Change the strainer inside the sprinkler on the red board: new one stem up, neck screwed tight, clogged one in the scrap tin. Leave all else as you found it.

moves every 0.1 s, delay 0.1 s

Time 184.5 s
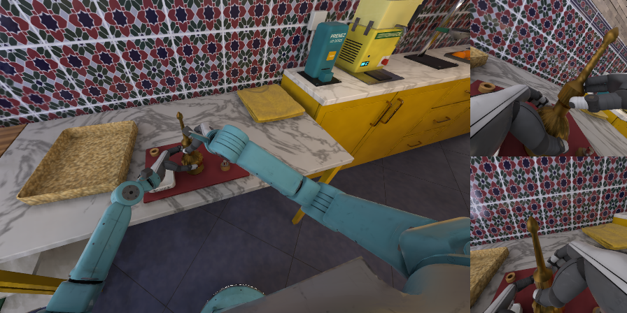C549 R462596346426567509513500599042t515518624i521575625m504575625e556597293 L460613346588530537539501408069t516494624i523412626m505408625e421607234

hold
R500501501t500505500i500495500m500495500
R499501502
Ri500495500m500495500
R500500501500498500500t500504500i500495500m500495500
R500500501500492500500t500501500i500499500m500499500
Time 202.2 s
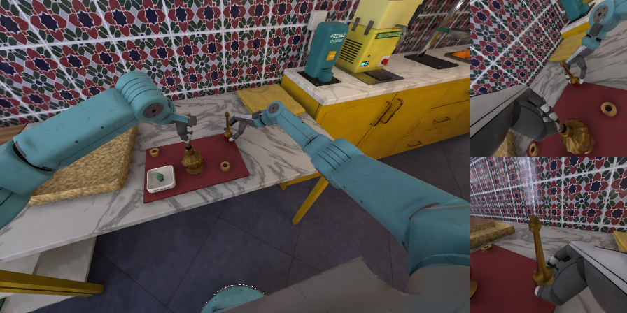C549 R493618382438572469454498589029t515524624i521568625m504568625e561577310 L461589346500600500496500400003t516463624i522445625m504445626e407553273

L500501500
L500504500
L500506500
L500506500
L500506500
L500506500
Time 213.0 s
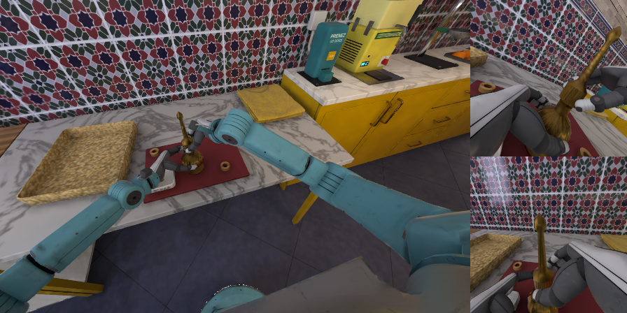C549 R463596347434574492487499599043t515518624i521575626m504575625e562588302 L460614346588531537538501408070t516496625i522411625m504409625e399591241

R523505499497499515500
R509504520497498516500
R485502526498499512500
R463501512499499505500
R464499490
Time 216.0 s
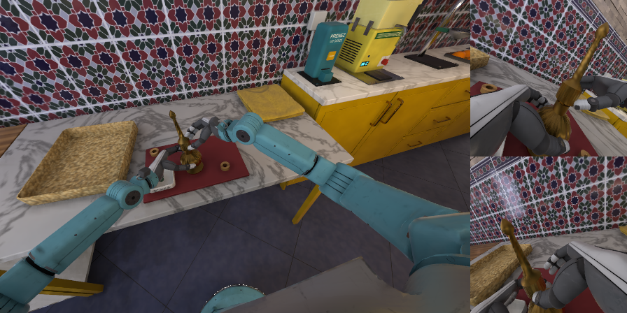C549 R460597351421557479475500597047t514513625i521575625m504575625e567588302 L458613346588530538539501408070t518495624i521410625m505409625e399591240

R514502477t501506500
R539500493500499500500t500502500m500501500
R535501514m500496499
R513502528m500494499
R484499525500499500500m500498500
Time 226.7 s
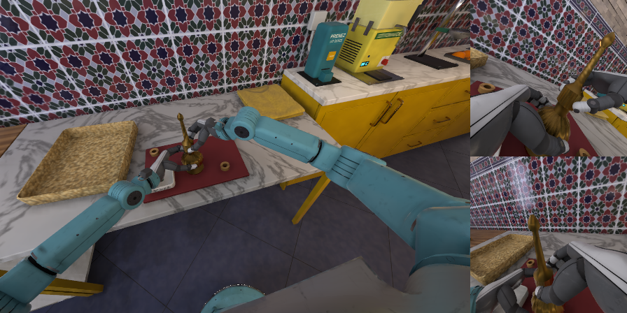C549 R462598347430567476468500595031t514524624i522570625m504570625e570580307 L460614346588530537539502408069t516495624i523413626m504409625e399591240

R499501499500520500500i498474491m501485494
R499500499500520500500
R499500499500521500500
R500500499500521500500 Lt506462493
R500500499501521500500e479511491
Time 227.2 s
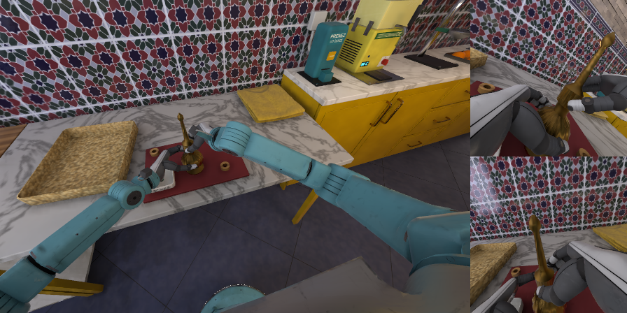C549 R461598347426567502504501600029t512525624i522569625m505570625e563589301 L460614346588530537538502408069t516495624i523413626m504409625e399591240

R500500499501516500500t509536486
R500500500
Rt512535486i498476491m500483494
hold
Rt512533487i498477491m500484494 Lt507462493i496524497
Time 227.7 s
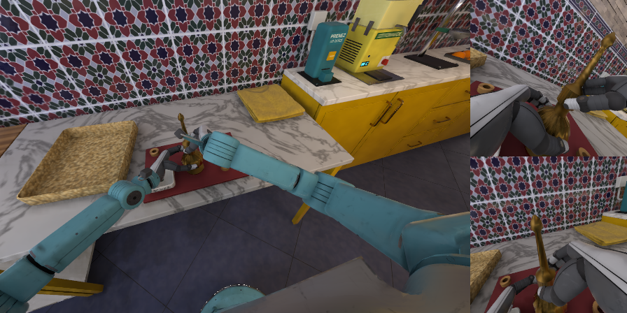C549 R461598347428567517524501597029t510526623i523568625m505571626e557592299 L460614346588530537538502407069t516494624i524413626m504408625e399590241

Rt506517496i498489497m500492498
Rt499500500i499500500m500499500 Lt507464495i497523498m499514499
R501499501t499499500i499501500m500501500 Lt503482500i498511500m500507500
R501499501t500499500i500501500m500501500 L499504500t499500500i501500500m501500500
R500499500t500499500i500501500m500502500 L499503500t499501500i500499500m500499500
R499498500t500498500i500503500m500503500 L500502499t499501500i500499500m500498500
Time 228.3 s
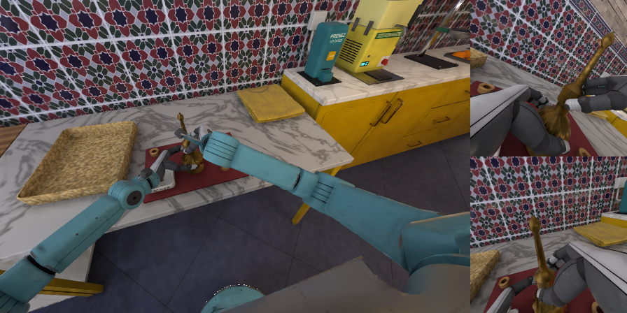C549 R461597347428567518524500597034t510522624i522571626m505572626e557592299 L460614346588531537538502408071t517496625i524412626m505408625e399591240

Rt503492500i500508500m500508499 L500500499t500501500i499498500m500498500
R500498500t505486500i499513500m499513499 L500499500t500502500i500497500m500497500
R506497499t505483500i499515499m499515499 L495496498t499509499i498491500m500492500
R514496496t502494501i499505500m499505500 L487491495t499512499i498489500m499488500
R524492493t501501500i499500500m500499500 L477485491t499512498i498491499
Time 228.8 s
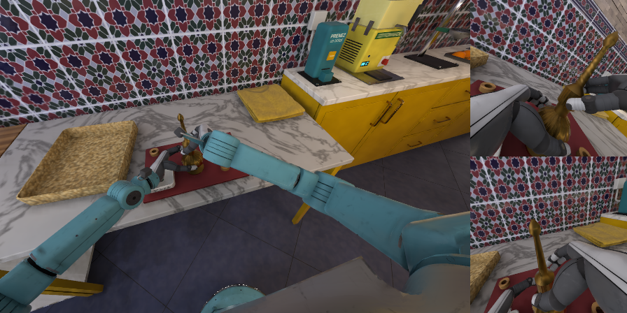C549 R462596347428567518525500597062t514508624i522584626m504586625e557592299 L459613345588531537539500408082t516501624i523405626m505403626e399591239

R533488491t500501500i500501500m500499500 L470479488t500505500m500498500
R536485490t500493500i500508500m500507500e533496500 L467476486t500498501i499501500
R536482491m500506500e532492501 L468474486m500500499
R530483493t500496500i500504500 L473477489t500496501i500505500m500504500
R522487494t500494500i500506500m500506500 L481482492t500496500m500505500e477462499
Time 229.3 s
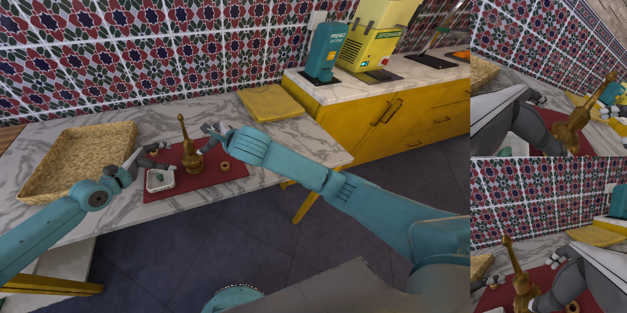C549 R479589343428567519525500597075t515502625i521592626m504592625e572591298 L444602339588531537539500408096t515509624i521398625m504395625e385579233

R513493497t500493500i500507500m500507500 L488489495i500502500m500506500e484469502
R506497499m500506500 L494495498t500496501i500503501m500502500e492482502
R502498500 L498499499t499500500i500499500m500501500e498493501
Li500499500e499497501
R500500500
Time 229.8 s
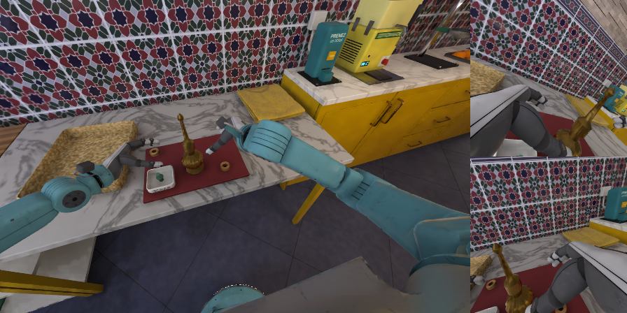C549 R486585341428567518525500597090t515494625i521599626m504599625e578589298 L438597337588531537539500408087t515504625i521403626m504401625e378567232

hold
hold
hold
hold
hold
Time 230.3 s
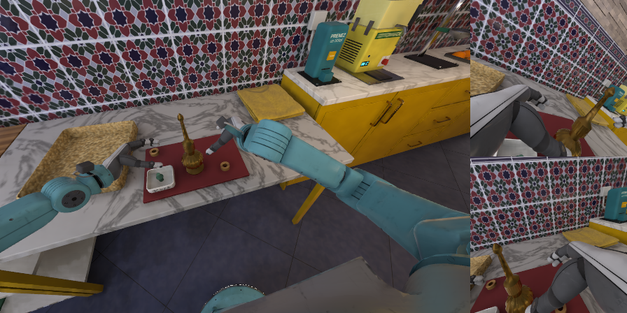C549 R486585341428567518525500597090t515494625i521599626m504599625e578589298 L438597337588531537539500408089t515505624i521401626m504401625e378567232

hold
hold
hold
hold
hold
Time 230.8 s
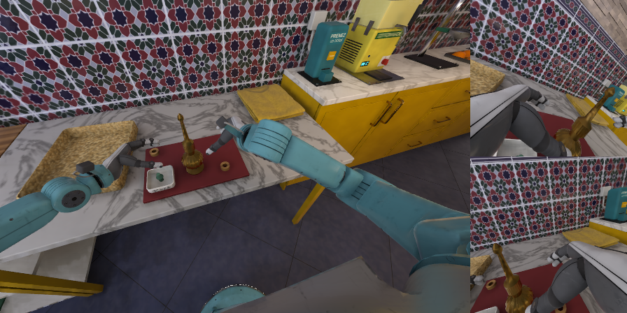C549 R486585341428567518525500597090t515494625i521599626m504599625e578589298 L438597337588531537539500408089t515505624i521401626m504401625e378567232

done
